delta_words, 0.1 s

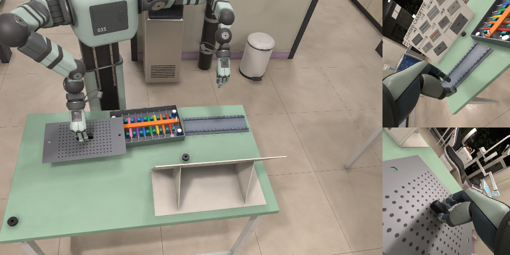R -306 957 720, 1 100 0, 17 0 -99, 11, tips 13 28 104, 20 51 105, 6 52 105, -8 35 47. L 217 900 1013, 1 100 0, -16 0 99, 7, tips 12 -25 105, 13 -53 106, 5 -37 62, -8 -34 55. Base. Camera 1048, 8 77 64, 99 -11 0

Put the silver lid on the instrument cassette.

R right 46 up 2 away 28 ccw 1 close 11t502521491i498489496m498490495r500500500 L right 1 away 1 tipaway 0 close 1t500500500i500500500m500500500r500500499 B500500500
